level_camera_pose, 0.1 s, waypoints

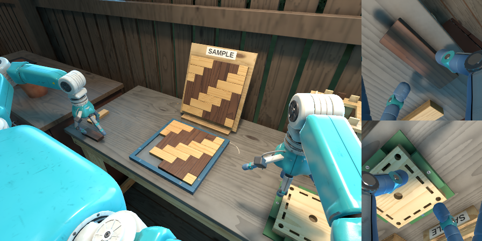R 234 438 310, 0 100 0, 48 0 87, 43, tips 0 -28 123, 93 0 112, 0 28 123, -94 0 110. L -406 541 680, 0 100 0, -54 0 -84, 43, tips 0 29 123, 91 0 113, 0 -28 123, -96 0 109. Base. Camera 588, -2 60 80, 100 4 0
R559609327500600500548500587043t500500500i500500500m500500500r500500500 L399635420500600500446500416043t500500500i500500500m500500500r500500500 B500500500

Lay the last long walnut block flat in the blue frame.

Rt500501500i503500497m500501500r498500498 L399639420499600500447499415043t500499500i503500497
